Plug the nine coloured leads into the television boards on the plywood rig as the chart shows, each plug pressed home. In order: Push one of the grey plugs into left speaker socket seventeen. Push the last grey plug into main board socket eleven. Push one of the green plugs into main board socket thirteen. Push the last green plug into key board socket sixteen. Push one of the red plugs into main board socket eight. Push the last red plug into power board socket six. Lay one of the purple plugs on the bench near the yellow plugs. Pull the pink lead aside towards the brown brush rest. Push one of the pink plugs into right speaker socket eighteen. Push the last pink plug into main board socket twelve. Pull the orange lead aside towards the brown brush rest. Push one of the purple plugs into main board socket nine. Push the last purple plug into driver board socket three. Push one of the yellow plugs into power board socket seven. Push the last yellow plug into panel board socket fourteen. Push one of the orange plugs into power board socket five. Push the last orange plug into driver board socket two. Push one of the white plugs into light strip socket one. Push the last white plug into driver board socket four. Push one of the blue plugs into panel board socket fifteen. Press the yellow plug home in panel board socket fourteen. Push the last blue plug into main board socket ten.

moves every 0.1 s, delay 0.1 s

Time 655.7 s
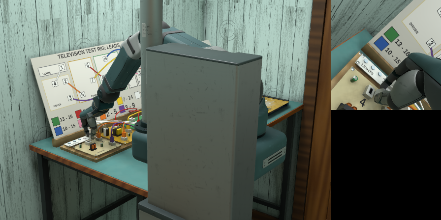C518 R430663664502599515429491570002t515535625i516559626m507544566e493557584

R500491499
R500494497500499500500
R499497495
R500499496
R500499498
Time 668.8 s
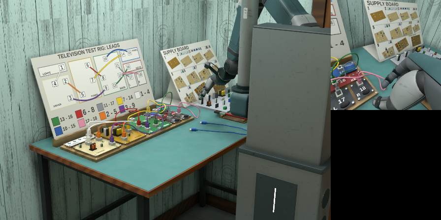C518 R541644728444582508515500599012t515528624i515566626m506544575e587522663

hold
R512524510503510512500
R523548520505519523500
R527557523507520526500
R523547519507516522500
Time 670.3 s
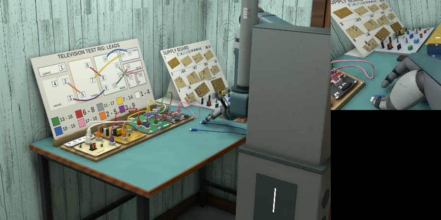C518 R548674732423556532538499593012t515528624i515566626m506544575e582559682

hold
R500501499
hold
Rt499505500i500495500
R500502500
Ri500494500
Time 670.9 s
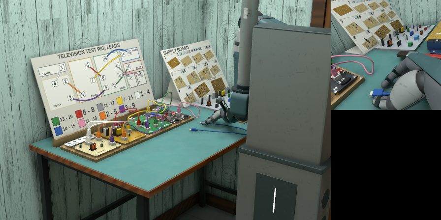C518 R548675731423555532538499593007t516531624i516563626m506544575e581561682

Rt499504500i501493500
R500503499t499504500
Rt499504500i501492499
Rt498503499i500494498m500500499
R500501500t499509497i501488496m500500497
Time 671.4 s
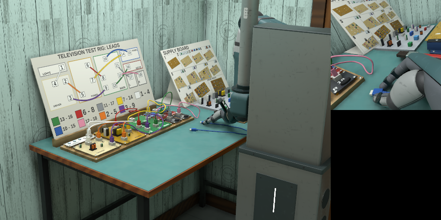C518 R548675731423555532538499593003t517534625i516559627m506544575e581561682

R500493500t499515494i502483493
R500484499t500517494i503482493m500500497
R500477499t501515495i503484494m500500497
R500478499t501510497i502490497m500500497
R500486500t501508498i501492498m500500497
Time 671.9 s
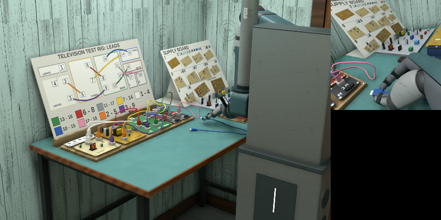C518 R548667731423556532538499593002t516534624i517558626m506544570e582553680

Rm500500497
R499499500i501491497m500500497
R499499500500500500500m500500497
R499496499499499499500
R499477495498497494500m500500497
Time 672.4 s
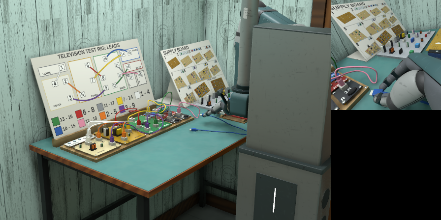C518 R548666731423556531537500593002t516533624i516558626m507544566e582551680

R497455490496494488500
R496443487495491485500t501510497i501491497m500501498
R496441486495490483500t501512496i501489496
R495442487496489483500t501513496i502487496
R494443486496488484500t501515495i502486495m500500499
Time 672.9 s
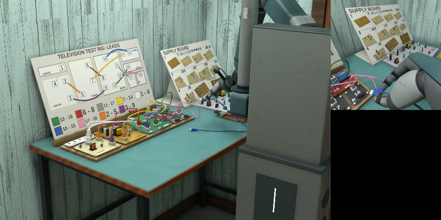C518 R546638724438577514521499598002t516534624i516558626m507545563e589520662

R492443485497486484500t502516495i503484494
R491443485498485484500t502518494i503482493
R489444485498484484500
R488445484499483484500
R486445484501481485500
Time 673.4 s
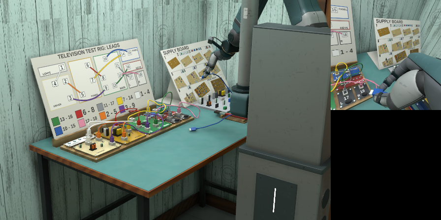C518 R543613717458591499498500600002t516534624i516557626m507545563e599501638

R486446483502480485500
R484448482502479486500
R482449482503479487500
R480451480504479488500
R479453479504480490500
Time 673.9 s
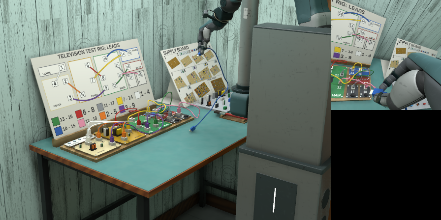C518 R535584707484599494459499591002t517534624i516557626m507545563e606496623

R479458477504481492500
R478462475503483493500
R476465473503484495500
R475467472502486496500
R475470471502487497500
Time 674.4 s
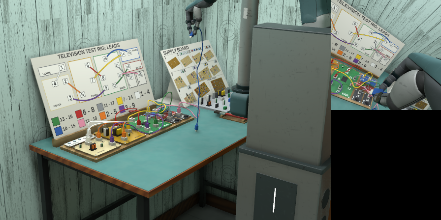C518 R524566695496600496435500576002t517534624i516557626m507545563e609494616

R474473470501488498500
R473478468500491500500
R472481467499493502500
R472483466498495502500
R473485467497495502500
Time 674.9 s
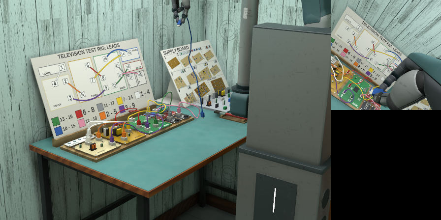C518 R512556681496600496425500566002t517534624i516557626m507545563e609494614

R482491478
R492497490
Rt501515495i503485495
Rt500510497i501490497
Rt500508497i501492497
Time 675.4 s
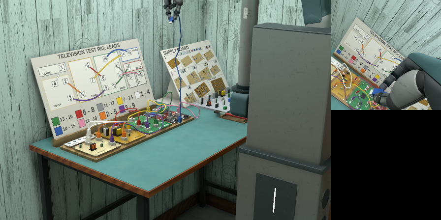C518 R507554676495600494424500564002t516534624i516558626m507545562e608494613

hold
hold
Rt500509498
hold
hold
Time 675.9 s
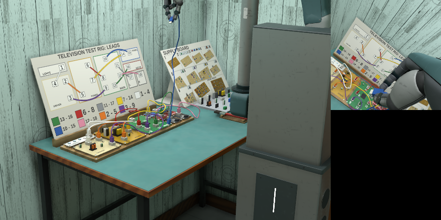C518 R507554676495600494424500564003t516534624i516558626m507545562e608494613

hold
hold
hold
hold
hold
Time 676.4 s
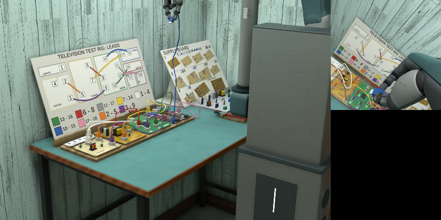C518 R507554676495600494424500564003t516534625i516558626m507545562e608494613

hold
hold
hold
hold
hold
